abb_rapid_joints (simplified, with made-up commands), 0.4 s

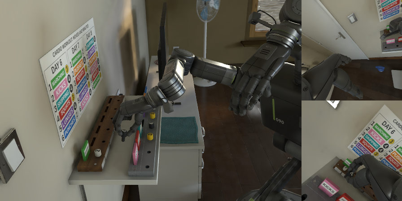R joints 129 33 -102 86 -127 81 -101, 707 -228 981, 32 -18 -93, 84 -40 37, 14, tips 16 32 125, 23 60 125, 6 61 125, -9 40 58, -21 40 53. L joints 154 27 -88 80 99 -99 53, 509 113 1178, 0 0 -100, -100 0 0, 96, tips 15 12 123, 21 -106 124, 4 -106 125, -13 -107 122, -28 -104 102. Torso joints 126. Base. Camera 1011 503 1501, -44 -77 -46, -85 52 -7
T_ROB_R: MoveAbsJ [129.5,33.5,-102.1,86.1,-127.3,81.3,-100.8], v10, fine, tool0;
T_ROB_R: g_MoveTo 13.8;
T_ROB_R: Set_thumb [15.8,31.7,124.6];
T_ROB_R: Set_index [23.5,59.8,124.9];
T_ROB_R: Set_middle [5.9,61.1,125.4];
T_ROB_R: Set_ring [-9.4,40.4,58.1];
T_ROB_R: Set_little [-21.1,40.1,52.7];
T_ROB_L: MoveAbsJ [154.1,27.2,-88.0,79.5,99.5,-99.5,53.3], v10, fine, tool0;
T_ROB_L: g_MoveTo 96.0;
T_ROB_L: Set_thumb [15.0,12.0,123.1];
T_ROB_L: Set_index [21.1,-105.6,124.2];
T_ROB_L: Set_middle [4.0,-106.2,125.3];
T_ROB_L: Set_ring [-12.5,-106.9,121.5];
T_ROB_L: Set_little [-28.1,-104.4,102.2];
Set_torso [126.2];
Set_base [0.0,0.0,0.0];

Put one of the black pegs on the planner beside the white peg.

T_ROB_R: MoveAbsJ [127.6,42.6,-104.5,84.1,-134.4,71.3,-105.7], v300, fine, tool0;
T_ROB_R: g_MoveTo 0.2;
T_ROB_R: Set_thumb [15.9,47.9,119.5];
T_ROB_R: Set_index [22.2,53.1,122.5];
T_ROB_R: Set_middle [5.6,52.6,122.0];
T_ROB_R: Set_ring [-10.4,41.4,56.1];
T_ROB_R: Set_little [-20.8,40.3,52.3];
Set_base [-0.2,-0.2,0.0];
